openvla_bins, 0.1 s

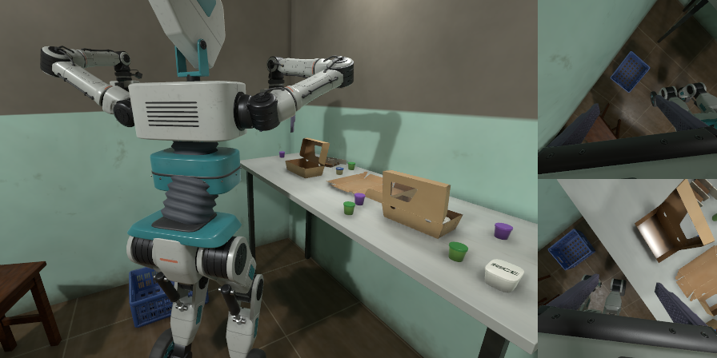R 33 -218 1164, 1 95 31, 96 7 -26, 128. L -655 -290 1267, 1 95 31, 96 7 -26, 128. Base. Camera 390, -1 -95 -31

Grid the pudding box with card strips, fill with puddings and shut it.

128 128 128 128 128 128 255 128 128 128 128 128 128 255 138 128 115
